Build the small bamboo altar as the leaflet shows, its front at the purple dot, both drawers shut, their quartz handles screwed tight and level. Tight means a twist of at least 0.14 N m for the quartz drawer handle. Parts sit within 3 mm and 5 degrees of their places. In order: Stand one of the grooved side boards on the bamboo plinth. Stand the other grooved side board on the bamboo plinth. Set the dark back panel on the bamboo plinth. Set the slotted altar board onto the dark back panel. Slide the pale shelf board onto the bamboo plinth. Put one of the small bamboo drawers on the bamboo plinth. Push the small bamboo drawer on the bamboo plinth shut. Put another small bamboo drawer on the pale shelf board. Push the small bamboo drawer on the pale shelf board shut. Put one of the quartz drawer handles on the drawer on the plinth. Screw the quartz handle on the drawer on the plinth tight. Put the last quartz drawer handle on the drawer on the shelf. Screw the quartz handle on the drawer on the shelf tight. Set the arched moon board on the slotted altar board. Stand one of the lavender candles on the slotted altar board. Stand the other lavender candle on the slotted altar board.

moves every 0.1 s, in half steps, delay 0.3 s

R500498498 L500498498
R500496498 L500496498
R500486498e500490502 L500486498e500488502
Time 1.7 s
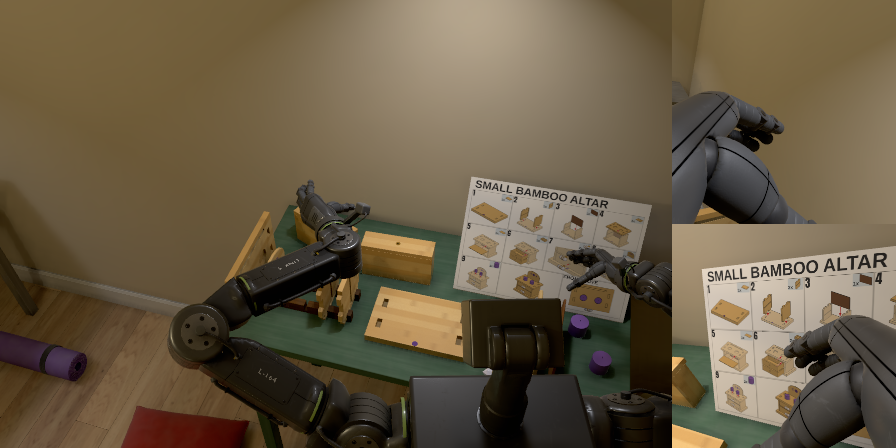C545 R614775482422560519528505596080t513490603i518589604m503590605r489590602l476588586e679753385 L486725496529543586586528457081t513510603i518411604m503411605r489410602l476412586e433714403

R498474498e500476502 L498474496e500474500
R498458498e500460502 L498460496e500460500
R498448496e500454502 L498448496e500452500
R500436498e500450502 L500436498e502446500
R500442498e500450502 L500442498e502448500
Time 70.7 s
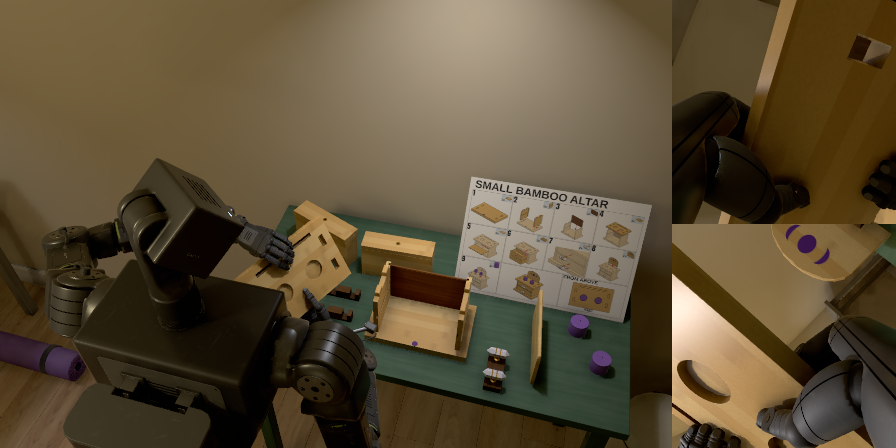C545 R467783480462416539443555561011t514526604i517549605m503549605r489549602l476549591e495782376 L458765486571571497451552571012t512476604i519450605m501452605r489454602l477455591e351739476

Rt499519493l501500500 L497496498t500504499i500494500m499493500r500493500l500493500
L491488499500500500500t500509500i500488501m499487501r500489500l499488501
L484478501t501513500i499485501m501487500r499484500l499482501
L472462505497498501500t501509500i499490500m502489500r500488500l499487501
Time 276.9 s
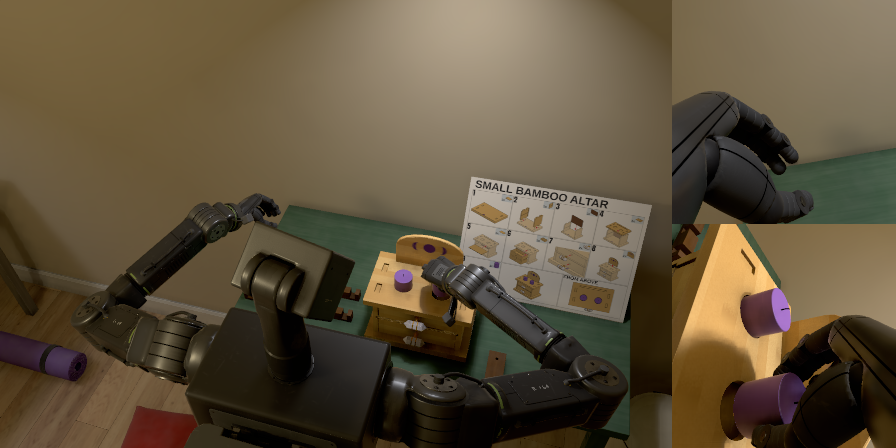C545 R544789487523588542426488566036t511515604i517562605m503564605r490559602l477559592e594749392 L449771529561578514491525404022t513478605i518444606m504444606r489443602l477441592e370758445

R502502499491500508500
R502504499490500506500
R502506499491500505500
R501510497
R501512497
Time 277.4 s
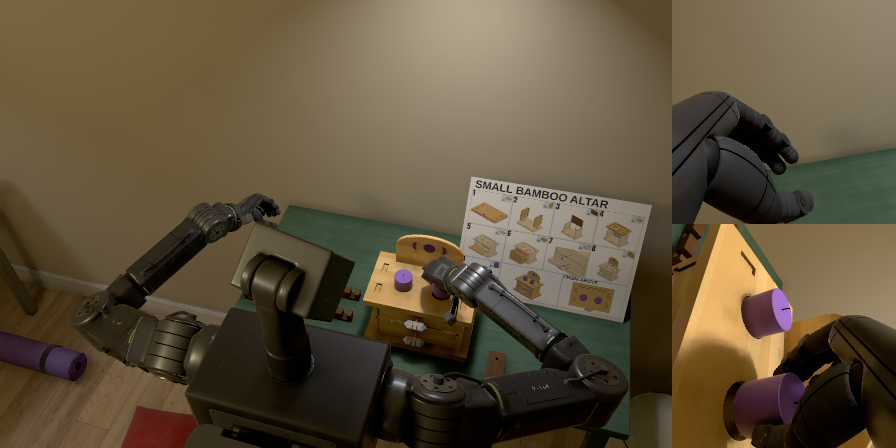C545 R544790487520591538427488567036t511515604i517562605m503564605r490559602l477559592e594748393 L449771529561578514491525404022t513478605i518444606m504444606r489443602l477441592e370758445

R499512498
R499512498
R499510498t504525494
hold
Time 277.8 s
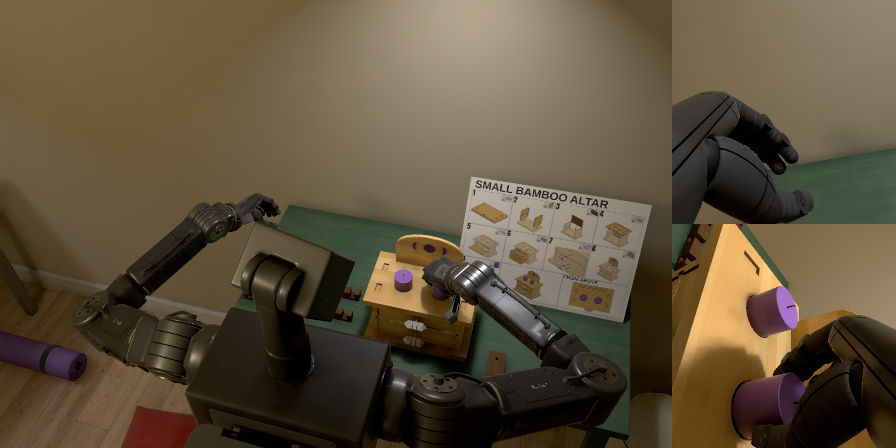C545 R544792487519592535427489567036t511515604i517562605m503564605r490559602l477559592e593749393 L449771529561578514491525404022t513478605i518444606m504444606r489443602l477441592e370758445

hold
hold
Rt502513498i500494499m500496499r500499500
R501500497500498500500t500499500i500499500m500499500r500499500
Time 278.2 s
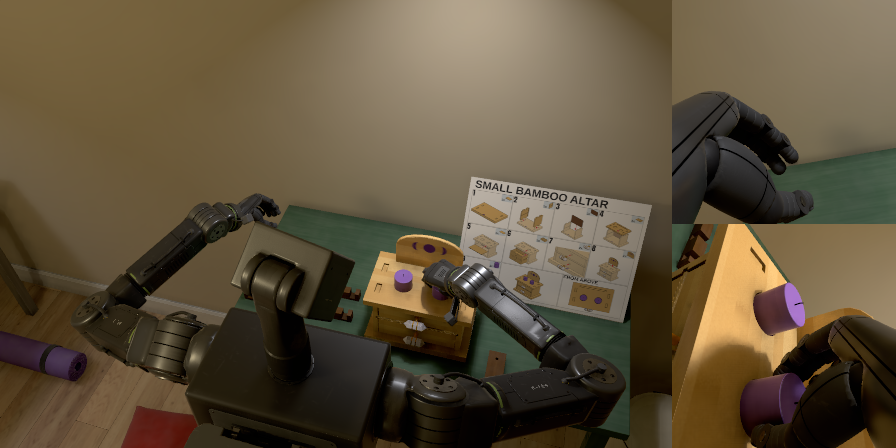C545 R544793487519592536427489567036t512515604i517562605m503564605r490559602l477559592e593749393 L449771529561578514491525404022t513478605i518444606m504444606r489443602l477441592e370758445

Ri500501500m500501500r500501500l500501500
R501500497499498498500t500499500i500502500m500502500r500502500l500502500
Rt500499500i500502500m500502500r500503500l500503500
R500494496t500498500i500502500m500503500r500503500l500504500
R498480492501500502500t501492500i500508500m500508500r500511500l500513500
